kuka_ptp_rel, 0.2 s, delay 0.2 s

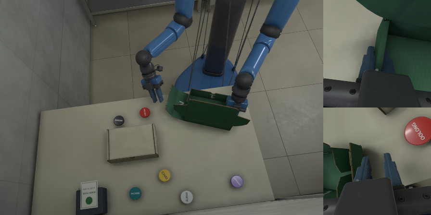R joints 23 -3 105 35 -81 -19, 508 -264 88, 53 39 -75, 7 -91 -42, 26. L joints -17 -4 100 -10 -66 18, 514 115 31, 53 -1 -85, -1 -100 0, 13. Torso joints 724. Base. Camera 975 -57 1159, -37 -15 -92, -24 97 -7

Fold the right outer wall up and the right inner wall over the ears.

R: PTP_REL {A1 -2.30, A2 -0.57, A3 -3.66, A4 8.14, A5 2.60, A6 1.72}
R: GRIP(48.0)
L: PTP_REL {A1 0.00, A2 0.08, A3 -0.11, A4 0.00, A5 0.00, A6 0.00}
L: GRIP(9.2)
